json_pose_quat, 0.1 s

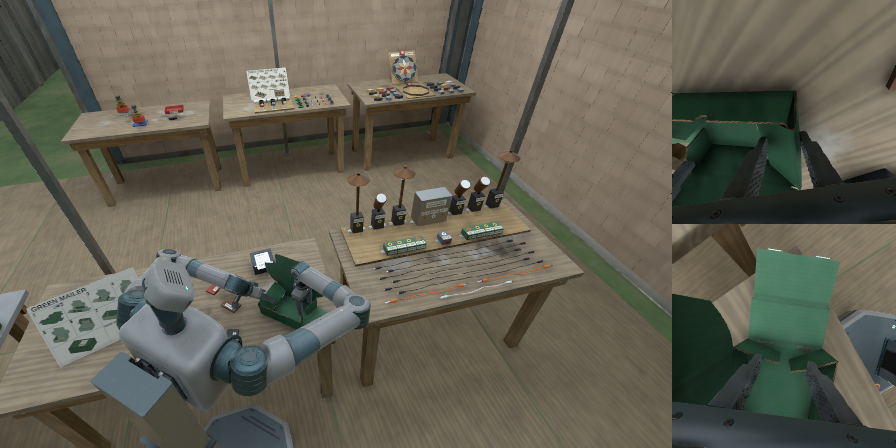R 579 -94 87, 0 0 -100, -100 -1 0, 69. L 550 107 67, 48 -21 -86, -2 97 -24, 48. Base. Camera -248 -691 1474, 68 35 -65, 45 -89 -1
{"right": {"position": [0.579, -0.094, 0.087], "rotation": [0.000, -0.710, 0.705, 0.000], "gripper": 0.069}, "left": {"position": [0.550, 0.107, 0.067], "rotation": [0.242, -0.039, 0.962, -0.116], "gripper": 0.048}, "base": [0.000, 0.000, 0.000]}

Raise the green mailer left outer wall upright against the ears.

{"right": {"position": [0.577, -0.096, 0.078], "rotation": [-0.001, -0.710, 0.705, 0.000], "gripper": 0.070}, "left": {"position": [0.551, 0.105, 0.055], "rotation": [0.242, -0.015, 0.970, -0.020]}}
